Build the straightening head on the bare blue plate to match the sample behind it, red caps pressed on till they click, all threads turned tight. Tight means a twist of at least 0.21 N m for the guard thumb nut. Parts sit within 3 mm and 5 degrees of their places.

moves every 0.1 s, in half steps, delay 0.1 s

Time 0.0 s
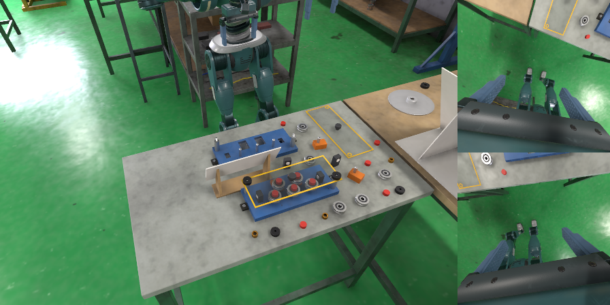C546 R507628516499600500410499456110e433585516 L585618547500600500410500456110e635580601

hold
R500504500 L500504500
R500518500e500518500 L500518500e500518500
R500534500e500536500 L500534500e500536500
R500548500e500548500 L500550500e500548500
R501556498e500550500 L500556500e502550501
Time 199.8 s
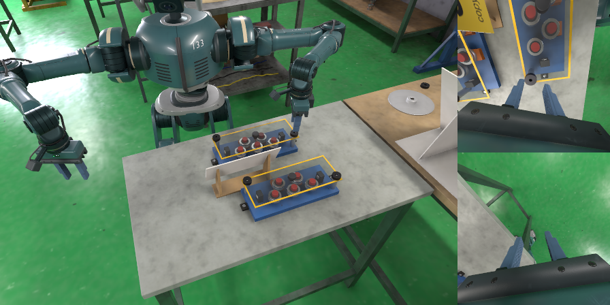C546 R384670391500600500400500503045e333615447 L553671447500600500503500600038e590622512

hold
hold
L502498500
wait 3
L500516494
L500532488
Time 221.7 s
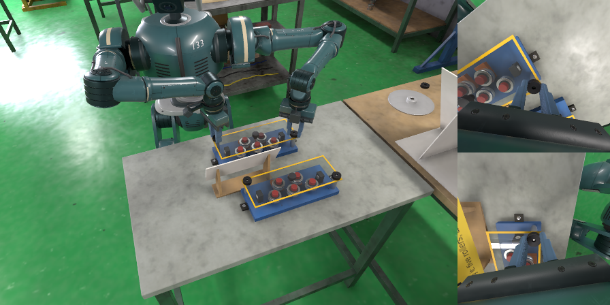C546 R485681442500600500463500593025e418605414 L553680445500600499583500445025e590622511

R504500498500610500500 L502498500502610500500
R504500498500610500500 L502498500502610500500
R504500498500610500500 L502498500502610500500
R504500498500610500500 L502498500504610500500
R504500496500610500500 L502498500504610500500
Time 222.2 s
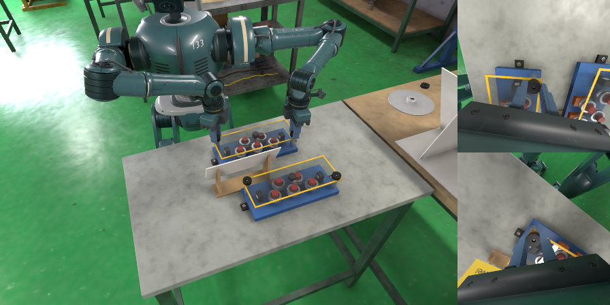C546 R485681442500600500548500588025e419603415 L553680445500600499510499401025e590621511

R504500496500612500500 L502498500504610500500
R504500496500610500500 L502498500502608500500
R502500496500610500500e506474512 L502498500502610500500
R502500496500610500500 L502498500502610500500
R502500496500610500500 L502498500504610500500
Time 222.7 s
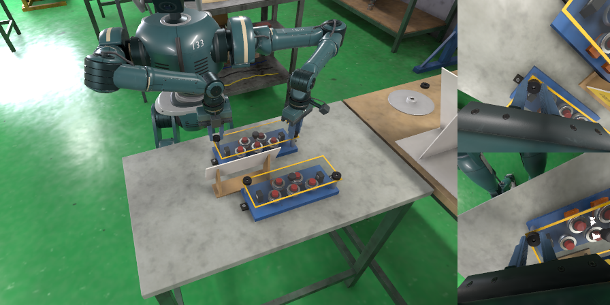C546 R485681442500600500600500499025e421596417 L553680445500600499417499444025e590621511

R502500496500612500500 L502498500504612500500
R502500496498610500500 L502498500502610500500
R502500496498602500500 L502498500502602500500
R500500496500566500500 L500498500502566500500
R500498496500528500500
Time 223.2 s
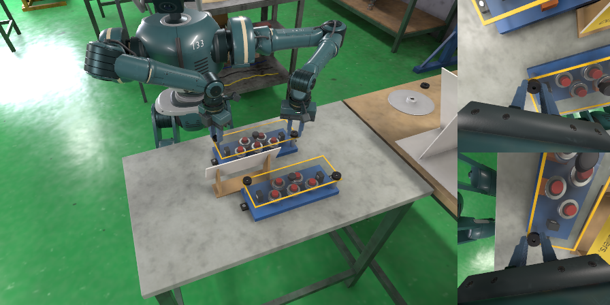C546 R486681442500600500566500425025e422591420 L553680445499600500403500524025e590622511

L500498500500506500500
hold
hold
R500498496500498500511 L500498500500498500511
hold
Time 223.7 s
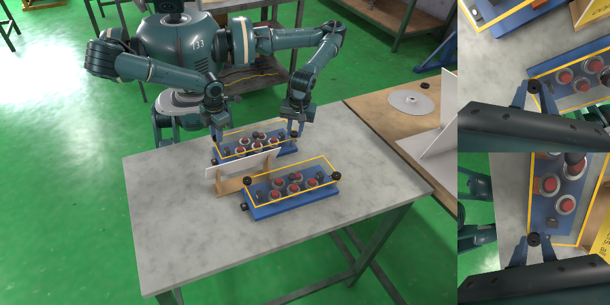C546 R486681442500600500562500422025e422590421 L553680445499600500404500530025e590622511

hold
R500500500500500500500 L500500500
R500502500500498500500 L500500500500498500500
R500502500500484500500 L500502500500486500500
R500502500500464500500 L500502500500466500500
R500500500500432500500 L500502500500432500500
